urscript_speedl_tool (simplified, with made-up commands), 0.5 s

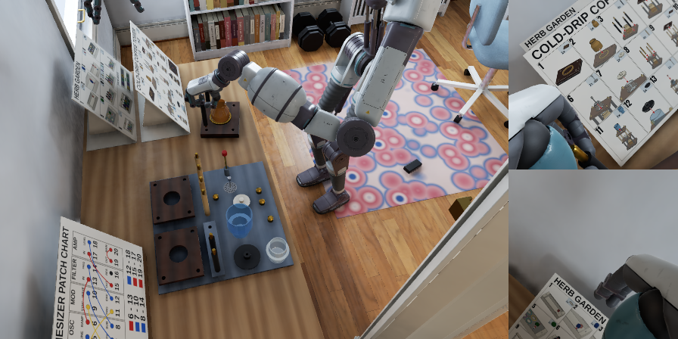R -440 699 1150, 0 100 0, -91 0 -41, 119, tips 21 -14 152, 30 130 154, 6 130 155. L -196 1012 1039, -6 100 1, 100 6 -4, 3, tips 24 -41 133, 27 -73 135, 9 -56 78. Base. Camera 1162, 0 80 60, 100 1 0

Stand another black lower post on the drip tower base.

right: speedl(in_tool([0.000, 0.000, 0.000, 0.00, 0.00, 0.00]), a=5)
right: rq_move(0)
right: set_thumb([0.000, 0.000, 0.000])
right: set_index([0.000, 0.000, 0.000])
right: set_middle([0.000, 0.000, 0.000])
left: speedl(in_tool([-0.001, 0.002, 0.037, 0.00, 0.00, 0.00]), a=5)
left: rq_move(255)
left: set_thumb([0.000, 0.000, 0.000])
left: set_index([0.000, 0.000, 0.000])
left: set_middle([0.000, 0.000, 0.000])
set_base([0.000, 0.000, 0.000])
